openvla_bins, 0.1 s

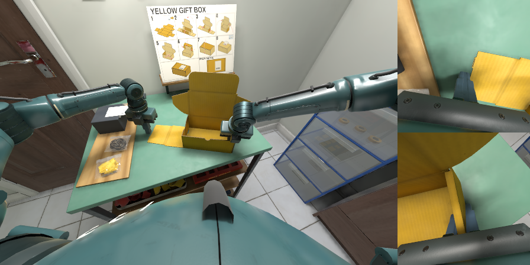R 141 26 576, 5 37 93, 99 10 -10, 9. L -234 -8 614, 0 69 73, 99 10 -9, 0. Base. Head 6 47. Camera 1219, 0 -68 -73

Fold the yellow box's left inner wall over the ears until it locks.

128 128 128 128 128 128 18 131 128 128 128 127 129 1 128 128 128 128 128
